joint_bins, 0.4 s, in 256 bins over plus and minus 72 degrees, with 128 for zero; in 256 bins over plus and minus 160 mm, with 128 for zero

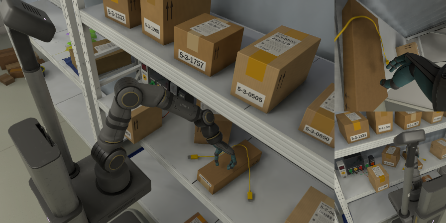R joints -1 17 -28 112 -43 37 59, 412 -266 99, -27 -16 -95, 53 -85 -1, 32, tips 13 17 104, 20 61 105, 5 62 105. Torso joints 450. Base. Camera -236 -681 1029, 49 57 -66, 76 -65 0

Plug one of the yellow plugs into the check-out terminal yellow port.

150 155 132 94 148 131 113 103 128 128 128 128 128 128 128 128 128 128 128 128 128
